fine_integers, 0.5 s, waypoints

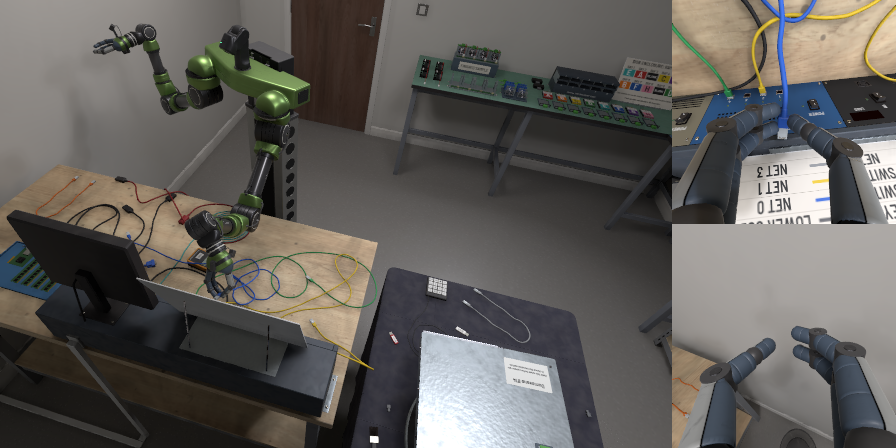R 285 -744 1300, 74 -62 -27, -64 -77 0, 18, tips 0 -18 145, 12 17 147, -12 17 147. L 656 569 1014, 32 22 -92, -29 95 13, 7, tips 0 12 144, 12 -13 146, -12 -12 147. Base. Camera 1038 1270 2107, -58 -41 -70, -64 76 8
28501,-74441,130039,20821,-7571,15866,1759,0,-1803,14513,1151,1651,14688,-1152,1680,14667,65608,56889,101412,-3811,27516,2545,712,0,1196,14389,1152,-1255,14627,-1151,-1196,14665,0,0,0

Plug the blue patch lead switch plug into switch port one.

28484,-74447,130039,20822,-7572,15866,1760,0,-1813,14518,1152,1680,14697,-1152,1739,14637,64202,56713,90759,-3937,27473,2485,0,0,-514,13587,1152,339,13927,-1151,497,13869,-21,0,-5
